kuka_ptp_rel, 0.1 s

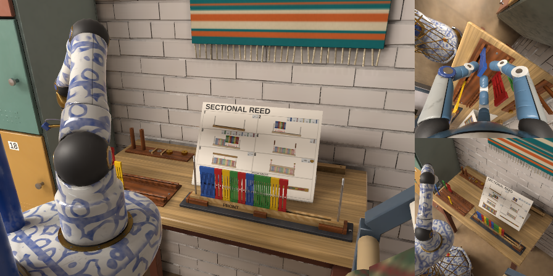R joints -46 48 28 87 -26 52 63, 282 481 124, -1 0 -100, 94 34 -1, 24, tips 0 -19 146, 18 10 146, -18 11 146. Torso joints 585. Base. Camera -251 -632 664, 67 63 -39, 67 -74 -3

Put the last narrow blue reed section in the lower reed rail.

PTP_REL {A1 0.01, A2 -0.04, A3 0.00, A4 0.05, A5 0.00, A6 -0.02, A7 0.01}
GRIP(16.1)
SET_thumb({thumb_x 0.0, thumb_y 1.5, thumb_z 0.0})
SET_index({index_x -0.9, index_y -0.6, index_z 0.0})
SET_middle({middle_x 1.1, middle_y -0.6, middle_z 0.0})
